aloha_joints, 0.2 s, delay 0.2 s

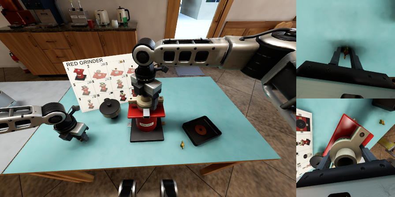R joints 96 13 -94 95 95 -87 123, 409 9 190, 0 0 -100, -67 -74 0, 80. L joints 85 74 -118 118 71 -62 40, 324 327 16, 0 0 -100, -16 -99 0, 30. Torso joints 372. Base. Head 0 46. Camera 121 0 507, 70 0 -72, 0 -100 0
[1.475, 1.298, -2.065, 2.064, 1.244, -1.074, 0.694, 0.27, 1.671, 0.235, -1.645, 1.652, 1.660, -1.511, 2.150, 0.73, 0.372, 0.000, 0.000, 0.000, -0.001, 0.798]

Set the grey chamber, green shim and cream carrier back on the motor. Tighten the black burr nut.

[1.477, 1.300, -2.064, 2.066, 1.245, -1.077, 0.694, 0.27, 1.664, 0.233, -1.676, 1.653, 1.652, -1.478, 2.151, 0.63, 0.371, 0.000, 0.000, 0.000, -0.001, 0.798]
